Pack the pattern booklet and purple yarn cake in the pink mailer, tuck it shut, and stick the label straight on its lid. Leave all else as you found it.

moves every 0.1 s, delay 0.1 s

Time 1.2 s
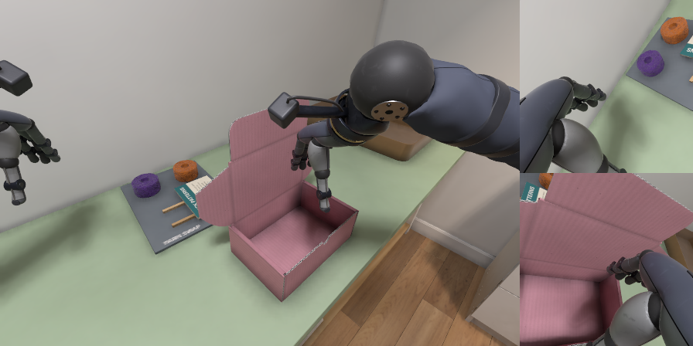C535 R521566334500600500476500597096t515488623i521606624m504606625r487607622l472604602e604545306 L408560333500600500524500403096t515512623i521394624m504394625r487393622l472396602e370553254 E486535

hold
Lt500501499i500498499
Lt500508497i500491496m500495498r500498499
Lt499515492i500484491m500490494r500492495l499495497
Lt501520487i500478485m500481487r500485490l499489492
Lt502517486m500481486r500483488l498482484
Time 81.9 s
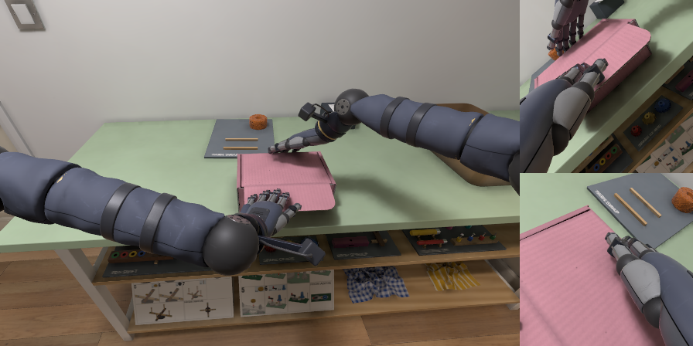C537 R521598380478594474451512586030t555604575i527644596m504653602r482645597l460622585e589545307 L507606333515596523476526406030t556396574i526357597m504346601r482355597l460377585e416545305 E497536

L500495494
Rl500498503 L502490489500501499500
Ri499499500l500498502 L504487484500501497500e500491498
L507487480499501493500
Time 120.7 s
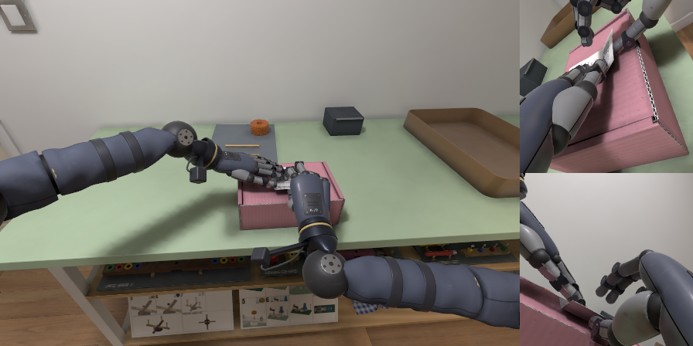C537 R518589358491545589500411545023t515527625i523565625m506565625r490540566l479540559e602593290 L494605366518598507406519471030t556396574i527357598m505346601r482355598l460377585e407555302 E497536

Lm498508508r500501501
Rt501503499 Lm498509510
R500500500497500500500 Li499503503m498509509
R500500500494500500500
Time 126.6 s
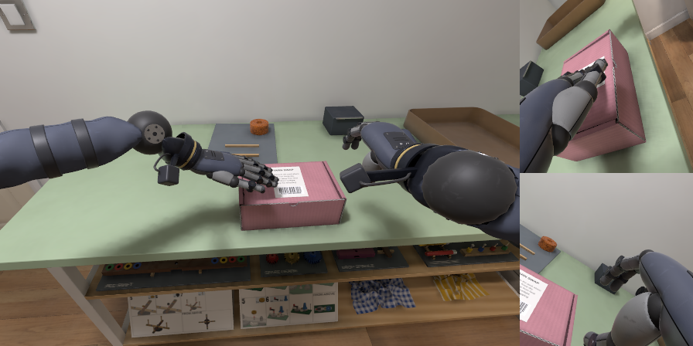C537 R544566344494583556498444583060t515509624i523584625m506585625r490540566l479540559e622567280 L484593349513599505406514470026t556396574i526360602m507350605r482355597l460377585e394543293 E497536

L457478486e471496472
L461481488m499499499e476496474
L470485490m500498497
L480490493
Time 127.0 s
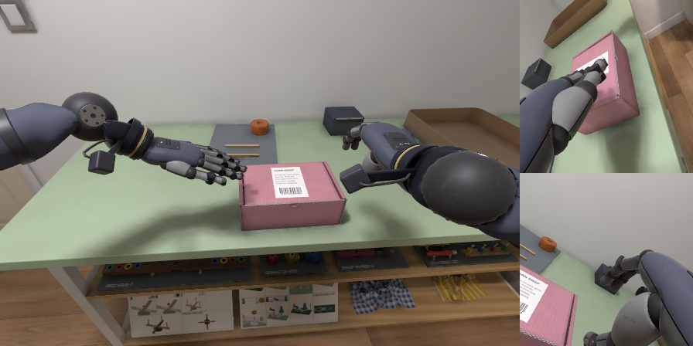C537 R544566344494583556498444583060t515509624i523584625m506585625r490540566l479540559e622567280 L466584343513599505406514470028t556396574i526360601m504347603r482355597l460377585e382542281 E497536

L489495497
Lm500499498
hold
L500500500m500499498
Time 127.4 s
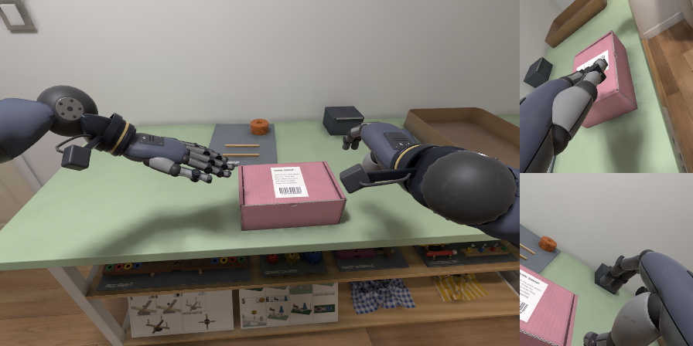C537 R544566344494583556498444583060t515509624i523584625m506585625r490540566l479540559e622567279 L462582342513599505406514470028t556396574i526360601m504347603r482355597l460377585e378542277 E497536

hold
Li501497496
hold
hold
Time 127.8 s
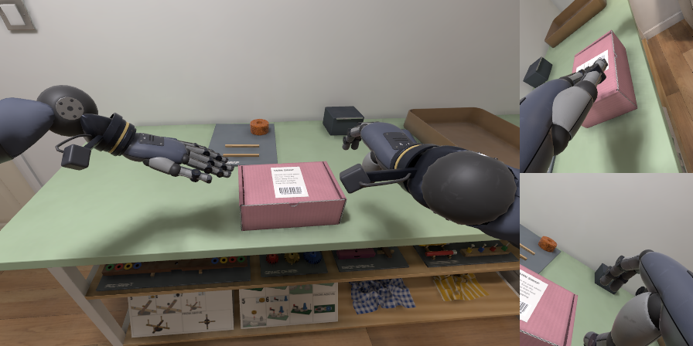C537 R544566344494583556498444583060t515509624i523584625m506585625r490540566l479540559e622567280 L462582342513599504406514470027t556396574i526360601m504349606r482355597l460377585e378542277 E497536

Li500497496
hold
hold
hold
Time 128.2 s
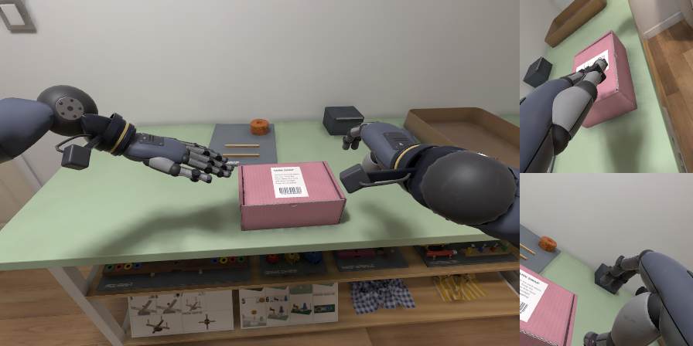C537 R544566344494583556498444583060t515509624i523584625m506585625r490540566l479540559e622567279 L462582342513599504406514470027t556396574i527359601m504349606r482355597l460377585e378542277 E497536

done
